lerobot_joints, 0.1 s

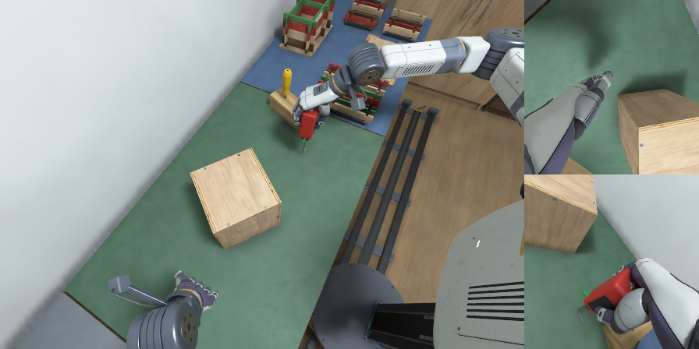R joints 37 73 -44 116 66 -55 16, 508 -312 184, 0 1 -100, 91 41 0, 35, tips 23 24 124, 19 76 125, 4 71 126, -12 67 122, -27 69 109. L joints 53 54 -57 106 80 -72 131, 543 155 199, 10 -88 -46, -19 -47 86, 29, tips 56 -104 74, 27 -143 97, 4 -153 102, -18 -145 97, -39 -120 88. Torso joints 799. Base. Camera 376 175 773, 26 -40 -88, -87 -49 -3
{"right_j1.pos": 37.1, "right_j2.pos": 72.8, "right_j3.pos": -43.7, "right_j4.pos": 115.8, "right_j5.pos": 66.2, "right_j6.pos": -55.1, "right_j7.pos": 15.8, "right_grip.pos": 36, "right_thumb_x.pos": 22.6, "right_thumb_y.pos": 23.6, "right_thumb_z.pos": 123.6, "right_index_x.pos": 19.2, "right_index_y.pos": 75.6, "right_index_z.pos": 125.1, "right_middle_x.pos": 3.9, "right_middle_y.pos": 70.9, "right_middle_z.pos": 125.5, "right_ring_x.pos": -12.3, "right_ring_y.pos": 67.1, "right_ring_z.pos": 121.8, "right_little_x.pos": -27.3, "right_little_y.pos": 69.0, "right_little_z.pos": 109.4, "left_j1.pos": 53.3, "left_j2.pos": 53.5, "left_j3.pos": -56.7, "left_j4.pos": 105.9, "left_j5.pos": 80.1, "left_j6.pos": -71.7, "left_j7.pos": 131.0, "left_grip.pos": 31, "left_thumb_x.pos": 55.7, "left_thumb_y.pos": -103.8, "left_thumb_z.pos": 74.3, "left_index_x.pos": 26.8, "left_index_y.pos": -143.1, "left_index_z.pos": 97.1, "left_middle_x.pos": 4.2, "left_middle_y.pos": -153.4, "left_middle_z.pos": 101.9, "left_ring_x.pos": -17.6, "left_ring_y.pos": -144.7, "left_ring_z.pos": 97.2, "left_little_x.pos": -39.2, "left_little_y.pos": -120.4, "left_little_z.pos": 88.5, "t1.pos": 798.7, "forward.pos": 0.0, "left.pos": 0.0, "turn_left.pos": 0.0}

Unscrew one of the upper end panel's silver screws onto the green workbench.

{"right_j1.pos": 41.1, "right_j2.pos": 70.4, "right_j3.pos": -42.6, "right_j4.pos": 118.5, "right_j5.pos": 65.8, "right_j6.pos": -61.4, "right_j7.pos": 19.3, "right_grip.pos": 20, "right_thumb_x.pos": 21.2, "right_thumb_y.pos": 60.6, "right_thumb_z.pos": 108.5, "right_index_x.pos": 19.6, "right_index_y.pos": 52.6, "right_index_z.pos": 119.2, "right_middle_x.pos": 3.9, "right_middle_y.pos": 55.6, "right_middle_z.pos": 120.0, "right_ring_x.pos": -12.4, "right_ring_y.pos": 67.4, "right_ring_z.pos": 121.8, "right_little_x.pos": -27.3, "right_little_y.pos": 68.9, "right_little_z.pos": 109.3, "left_j1.pos": 53.2, "left_j2.pos": 53.7, "left_j3.pos": -56.7, "left_j4.pos": 106.0, "left_j5.pos": 80.1, "left_j6.pos": -71.6, "left_j7.pos": 130.9, "left_grip.pos": 31, "left_thumb_x.pos": 55.7, "left_thumb_y.pos": -103.8, "left_thumb_z.pos": 74.3, "left_index_x.pos": 26.8, "left_index_y.pos": -142.8, "left_index_z.pos": 96.8, "left_middle_x.pos": 4.8, "left_middle_y.pos": -153.3, "left_middle_z.pos": 102.1, "left_ring_x.pos": -17.3, "left_ring_y.pos": -144.7, "left_ring_z.pos": 97.9, "left_little_x.pos": -40.3, "left_little_y.pos": -122.9, "left_little_z.pos": 85.2, "t1.pos": 798.9, "forward.pos": 0.0, "left.pos": 0.2, "turn_left.pos": 0.0}
